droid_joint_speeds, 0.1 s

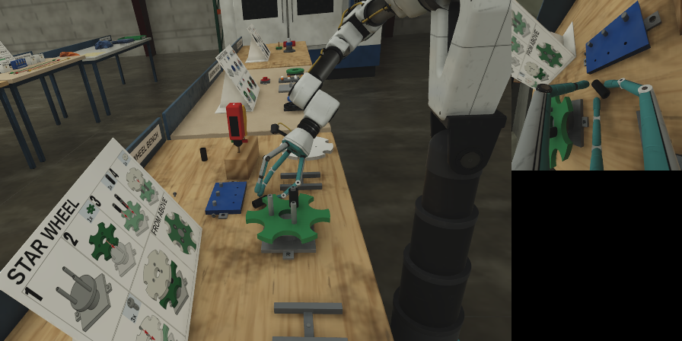R joints 48 70 -89 124 -163 20 44, 420 -109 31, 54 58 -61, -42 -44 -79, 35, tips 0 -24 199, 21 12 199, -21 12 199. Torso joints 482. Base. Camera 265 684 515, 19 -87 -45, -98 -16 -9

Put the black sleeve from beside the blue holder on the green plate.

[-0.11, -0.05, 0.09, -0.05, 0.00, 0.00, -0.04, 0.80, 0.000, 0.000, 0.000, 0.000, 0.000, 0.000, 0.000, 0.000, 0.000, 0.000, 0.000, 0.000, 0.00]
